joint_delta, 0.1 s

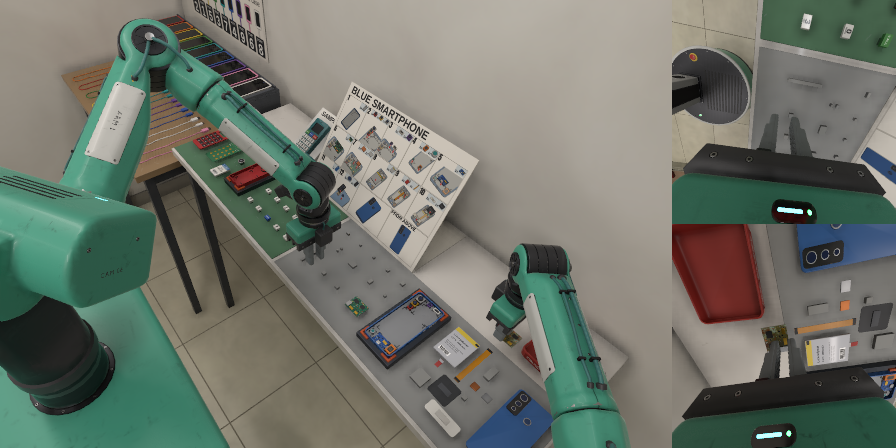R joints 84 29 -86 77 85 -90 138, 694 -157 55, 0 1 -100, -100 -1 0, 12. L joints -55 142 41 118 105 -57 -26, 503 219 66, -1 0 -100, 100 2 -1, 17. Torso joints 603. Base. Camera 138 -329 839, 43 55 -71, 80 -61 1

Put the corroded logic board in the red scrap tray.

R497514507448496501434497 L499500500500500500500500 B500500500
